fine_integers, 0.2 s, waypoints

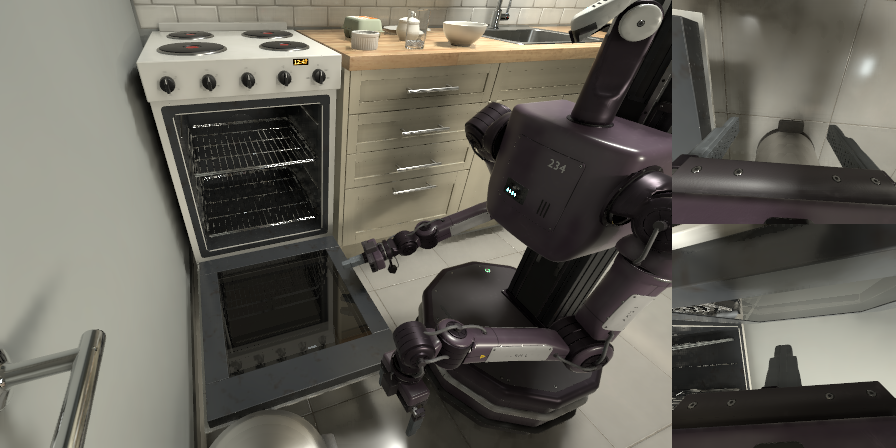R 422 -313 326, 93 -15 -32, 17 98 4, 0. L 480 145 324, 5 4 -100, -3 100 4, 110. Camera 758 446 1091, -29 -75 -59, -94 35 3
42193,-31323,32569,1903,18901,-860,0,48043,14549,32351,-474,30930,600,11000

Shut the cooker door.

37796,-29240,30716,1039,19039,27,35,48048,14541,32355,-473,30929,601,11000
